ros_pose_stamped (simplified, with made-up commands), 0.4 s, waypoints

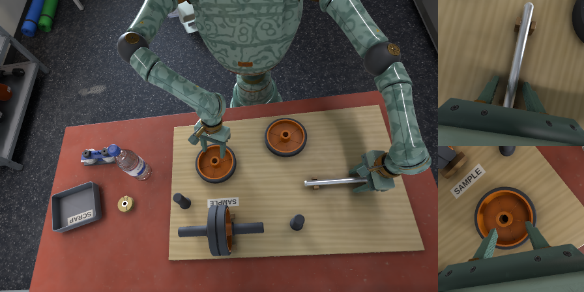R 536 -59 62, 31 -7 -95, -25 -97 -1, 60. L 576 412 29, 8 -37 -93, -98 -20 0, 51. Base. Camera 876 172 937, -37 -22 -90, -17 97 -17
right_pose: {position: {x: 0.5361, y: -0.0586, z: 0.0624}, orientation: {x: 0.979, y: -0.124, z: 0.162, w: 0.017}}
right_gripper: {position: 0.0598}
left_pose: {position: {x: 0.5757, y: 0.4117, z: 0.0294}, orientation: {x: 0.760, y: -0.621, z: 0.149, w: 0.119}}
left_gripper: {position: 0.0508}
base: {forward: 0.0000, left: 0.0000, turn_left: 0.000}

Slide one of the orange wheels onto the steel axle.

right_pose: {position: {x: 0.5635, y: -0.0540, z: 0.0297}, orientation: {x: 0.979, y: -0.125, z: 0.164, w: 0.008}}
left_pose: {position: {x: 0.5752, y: 0.4123, z: 0.0292}, orientation: {x: 0.760, y: -0.621, z: 0.150, w: 0.119}}
base: {forward: -0.0002, left: 0.0000, turn_left: 0.000}
